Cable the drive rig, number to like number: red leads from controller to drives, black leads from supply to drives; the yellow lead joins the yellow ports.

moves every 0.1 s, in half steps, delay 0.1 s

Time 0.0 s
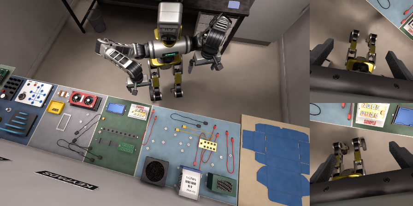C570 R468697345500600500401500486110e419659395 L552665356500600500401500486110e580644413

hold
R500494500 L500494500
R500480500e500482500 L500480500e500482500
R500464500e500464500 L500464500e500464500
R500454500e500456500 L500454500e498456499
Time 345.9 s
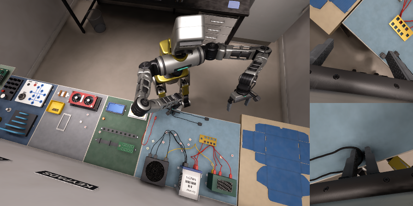C570 R520770327493598482408500539018e473673310 L619720321513590458404500471110e656689398

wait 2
R500490500e491500502
R499478498500500500506e482496503
R497460489498496499500e472484509 L496500499
R496446478496490499515e462468516 L495502496
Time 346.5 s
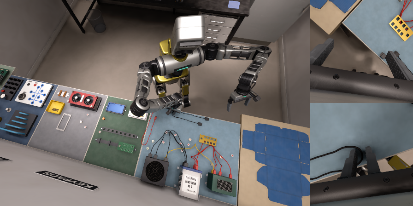C570 R520768327493598482408500539024e471672310 L619720321513590458404500471110e656689398

R493438460494480498500 L489504495
R491436445492472500516 L486504492
R488436436490468499500 L482504491
R489436432488468499517 L482504491
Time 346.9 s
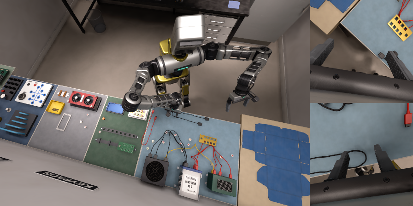C570 R518754319497597477403503526055e460665315 L617721320513590458404500471110e655689396

R489436430487466500500 L482504491
R489436432487466500517 L482504491
R487436432487468500500e451492532 L482504489
R487436432485468502515 L482504489
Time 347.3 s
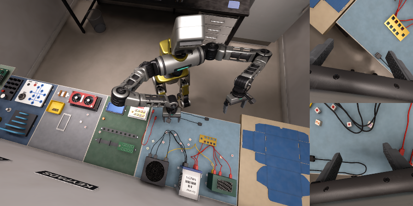C570 R516740304504595469400505500089e446663322 L613722318513590458404500471110e654689392

R488436434484468504500 L484504491
R489440438486470504506 L484504491
R491456454489478503500 L488502492500498500500
R496472470491486502500 L491502495
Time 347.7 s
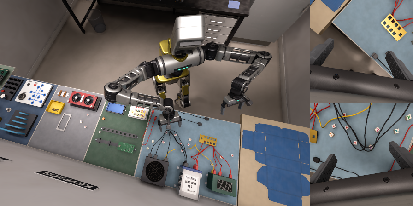C570 R513726290511591461403502477110e438662327 L609722316513590458404500471110e653689387

R498486485
hold
R500500500500500500500
hold
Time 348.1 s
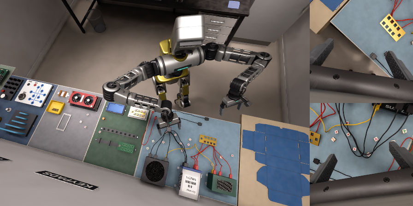C570 R512722285513590458404500471110e436663328 L608723315513590458405500470110e652689386

hold
Le500482506
Le499468510
Le497466510
Le497468510
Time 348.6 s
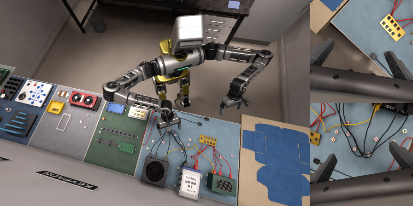C570 R512722286513590458404500471110e436663328 L608723315513590458405500470110e652685387

Le497472510
hold
hold
hold
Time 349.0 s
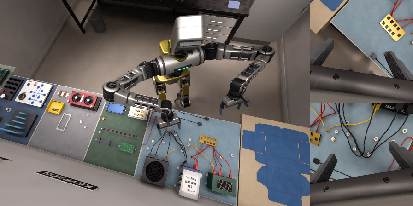C570 R512723286513590458404500471110e436663328 L608723315513590458405500470110e652680389

R509506505500494500500 L504500501500496500500
R522514511502488501492 L510500503501490502492
R538522519504480501500e525494486 L520500504500480506500
R551528525503474503487 L527500506500472508493
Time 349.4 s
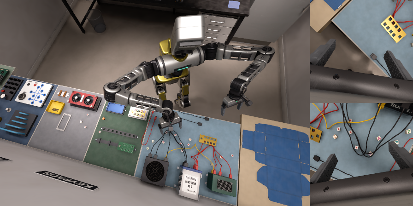C570 R515725287515590460406500465102e437663327 L609723315514590459406499465102e652680389

R557534531503468503500 L531500507500468508500
R559536532504466501494 L531502507500466508493
R561534533502466501500 L529500507498466508500
R562534531502466501493e545504476 L529500507498466508493
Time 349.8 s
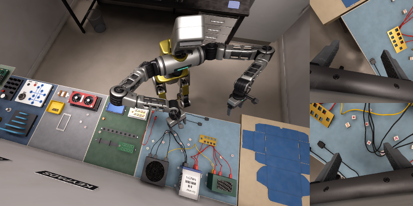C570 R528732294522592467418499443089e445663322 L616723317518591463418493443088e653681391

R561534533502466499500e546506478 L531500509498466508500
R559536532502468499493 L531502507498466506494
R561534533501466498500 L531500507496466505500
R562534531499466498494 L531500507496466505493
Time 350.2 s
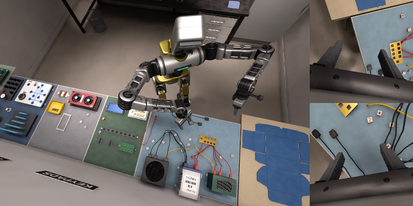C570 R542740301530592475435500424075e456665316 L622723318523591466436488424075e653682394

R560534530499466498500 L531500507496466505500
R559534532497466495494e549518483 L531500507496466505494
R557532531497468495500e550514487 L529500507496466505500
R554530530497472495497 L527500508496470505500
